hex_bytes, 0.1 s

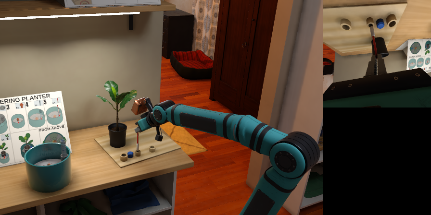R -74 779 1414, -52 68 52, -71 0 -71, 5. Camera 1779, 2 42 91, 100 -4 0

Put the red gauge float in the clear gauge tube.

7628CE79A7B98027BEFFF
